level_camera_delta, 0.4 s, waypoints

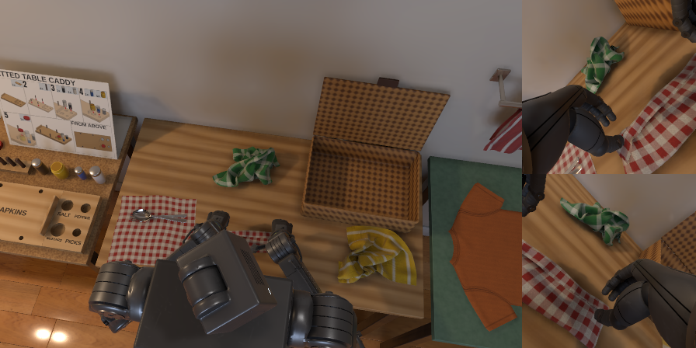R 58 1339 455, 0 100 -1, 8 1 100, 21, tips 12 22 105, 18 56 105, 3 56 105, -10 57 102, -23 58 92. L -114 1339 480, 0 100 -2, -22 -2 -98, 22, tips 13 -22 104, 18 -56 105, 4 -57 105, -11 -57 102, -23 -58 91. Base. Camera 1420, 1 89 45, 100 -1 0

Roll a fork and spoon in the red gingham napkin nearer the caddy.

R499499492501500500501t500500500i500500500m500500500r499499500l500500500 L498499492501500500501t499501500i500500500m500500500r500500500l500500501 B500500500
